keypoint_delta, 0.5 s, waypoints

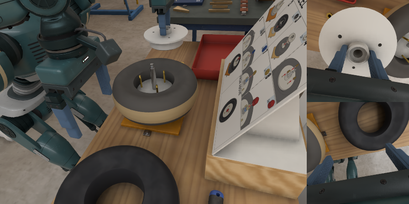R -143 263 302, 1 100 -1, -30 -1 -95, 110. L 12 304 747, 0 100 0, -31 0 -95, 44. Base. Camera 529, -7 65 76, 100 10 0

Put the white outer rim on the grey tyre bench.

R552544613496501487504501512 L552570685503500509497499490 B500500500
